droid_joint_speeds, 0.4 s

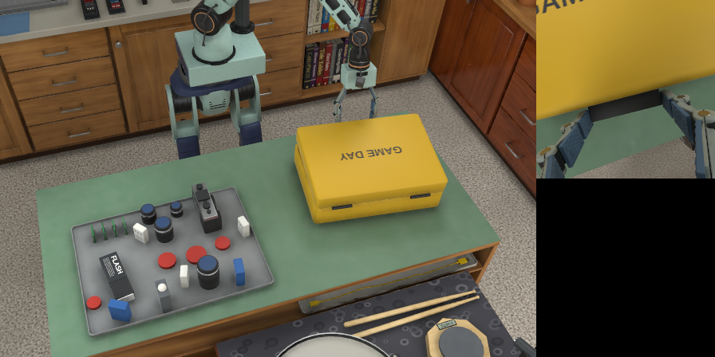R joints -47 32 -2 100 -15 41 64, 448 349 1015, 24 -4 -97, -13 -99 1, 100. Torso joints 431. Base. Camera 1698 -393 2294, -63 23 -74, 32 95 2

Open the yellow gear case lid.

[-0.10, -0.25, -0.11, -0.22, -0.18, 0.33, 0.02, 0.32, 0.000, 0.000, 0.000, 0.000]
